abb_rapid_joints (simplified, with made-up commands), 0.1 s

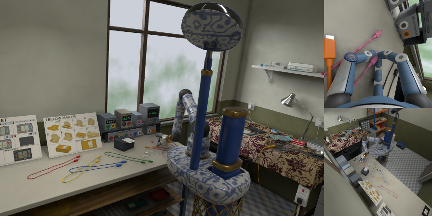R joints 24 60 9 127 -8 -63 51, 575 -106 16, 85 -10 -52, 15 -89 42, 7, tips 0 -14 145, 7 4 143, -10 7 144. Torso joints 530. Base. Camera -873 1087 818, 75 -61 -26, -61 -79 9
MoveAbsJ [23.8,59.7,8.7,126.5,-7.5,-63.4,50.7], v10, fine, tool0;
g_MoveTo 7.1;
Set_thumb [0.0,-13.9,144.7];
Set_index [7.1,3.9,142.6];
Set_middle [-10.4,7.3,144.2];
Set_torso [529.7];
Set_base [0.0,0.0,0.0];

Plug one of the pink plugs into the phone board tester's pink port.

MoveAbsJ [23.7,59.6,8.7,126.5,-7.5,-63.4,50.7], v10, fine, tool0;
g_MoveTo 0.0;
Set_thumb [0.0,-3.6,140.1];
Set_index [-1.8,-1.2,136.8];
Set_middle [1.3,-3.0,136.4];
Set_base [0.0,-0.1,0.0];
